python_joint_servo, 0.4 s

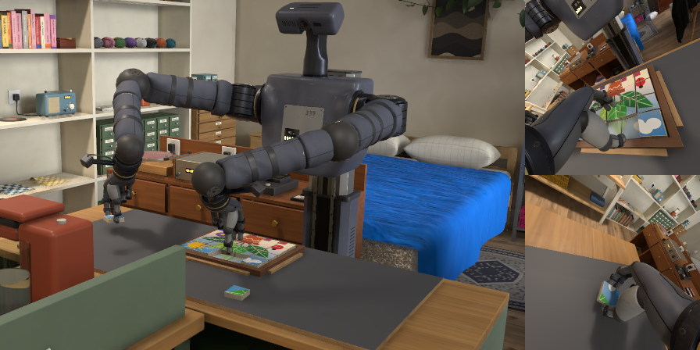R joints 104 45 -126 94 -89 99 -13, 484 -366 54, 1 1 -100, -53 -84 -1, 37, tips 15 21 124, 24 73 126, 6 73 125, -10 40 61, -21 40 55. L joints 87 4 -106 46 137 -102 -119, 504 22 62, -16 0 -99, 94 32 -15, 56, tips 15 -11 124, 24 -82 125, 7 -82 125, -10 -40 63, -21 -39 58. Torso joints 695. Base. Camera 1718 781 540, -85 -48 -22, -50 87 3
right.servo_j([1.821, 0.790, -2.203, 1.638, -1.559, 1.731, -0.229])
right.gripper.move(0.037)
right.move_thumb(0.015, 0.021, 0.124)
right.move_index(0.024, 0.073, 0.126)
right.move_middle(0.006, 0.073, 0.125)
right.move_ring(-0.010, 0.040, 0.061)
right.move_little(-0.021, 0.040, 0.055)
left.servo_j([1.511, 0.069, -1.846, 0.810, 2.384, -1.778, -2.083])
left.gripper.move(0.056)
left.move_thumb(0.015, -0.011, 0.124)
left.move_index(0.024, -0.082, 0.125)
left.move_middle(0.007, -0.082, 0.125)
left.move_ring(-0.010, -0.040, 0.063)
left.move_little(-0.021, -0.039, 0.058)
torso.move(0.695)
base.move(0.000, 0.000, 0.000)

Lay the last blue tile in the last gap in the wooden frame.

right.servo_j([1.707, 0.614, -2.039, 1.385, -1.112, 1.779, 0.337])
right.gripper.move(0.022)
right.move_thumb(0.016, 0.036, 0.121)
right.move_index(0.023, 0.065, 0.124)
right.move_middle(0.006, 0.066, 0.123)
right.move_ring(-0.010, 0.041, 0.058)
right.move_little(-0.021, 0.041, 0.052)
left.servo_j([1.513, 0.203, -1.813, 0.772, 2.395, -1.595, -1.829])
left.move_index(0.024, -0.083, 0.125)
left.move_middle(0.007, -0.083, 0.125)
left.move_ring(-0.010, -0.040, 0.066)
left.move_little(-0.021, -0.039, 0.059)
torso.move(0.696)
